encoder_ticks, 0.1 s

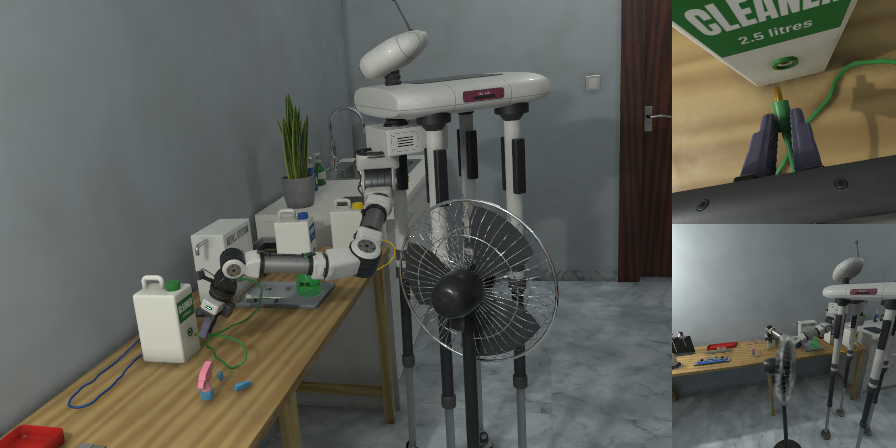R joints -65 65 71 76 -75 -76 31, 856 238 83, 41 -27 -87, -56 -83 0, 14. Torso joints 668. Base. Camera 946 1981 786, -26 -93 -25, -95 29 -9
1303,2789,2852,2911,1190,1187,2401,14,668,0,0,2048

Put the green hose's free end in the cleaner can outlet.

1305,2787,2853,2924,1195,1186,2388,0,668,0,0,2048
